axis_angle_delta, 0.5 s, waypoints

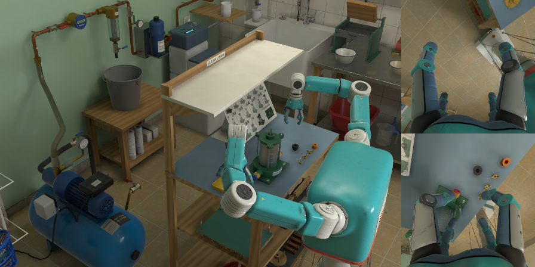R 407 -510 221, 1 0 -100, -92 40 -1, 65, tips 0 -39 123, 39 0 123, 0 40 123, -40 0 123. L 416 179 312, 0 0 -100, 0 -100 0, 126, tips 0 73 123, 73 0 123, 0 -73 123, -73 0 123. Base. Camera -155 1532 1486, 39 -74 -55, -88 -47 0

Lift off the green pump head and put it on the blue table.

right position: 2.8 9.2 6.0; rotation: 0.81 0.59 0.04 0.4; thumb: 0.0 0.0 0.0; index: 0.0 0.0 0.0; middle: 0.0 0.1 0.0; ring: 0.0 0.0 0.0
left position: 0.0 0.0 0.0
base: 0.0 0.0 0.0
